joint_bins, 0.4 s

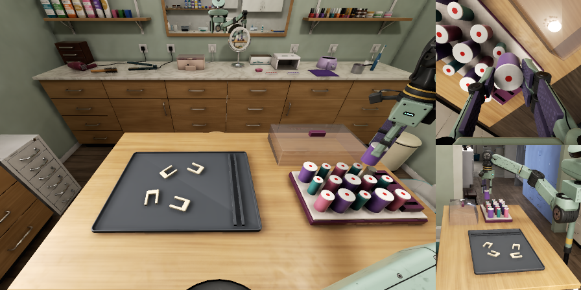R joints 80 110 -79 59 -77 110 -64, 625 -457 164, 0 1 -100, 72 -69 -1, 38. Torso joints 592. Base. Camera 242 1 473, 78 1 -63, 1 -100 0

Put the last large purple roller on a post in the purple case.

124 127 124 110 123 127 113 60 128 128 128 128
